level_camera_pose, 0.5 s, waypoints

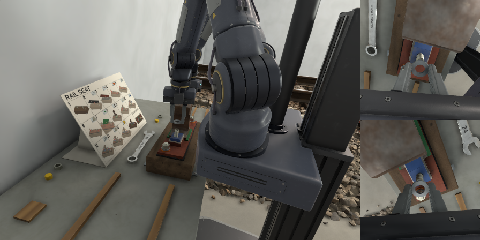R 52 326 877, 0 100 0, -84 0 55, 29. L 16 326 717, 0 100 0, 100 0 -5, 29. Base. Camera 514, 3 42 91, 100 -8 0
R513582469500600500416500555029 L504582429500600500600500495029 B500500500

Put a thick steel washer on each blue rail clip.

R513593469500600500416500555000 L504593429500600500600500495000
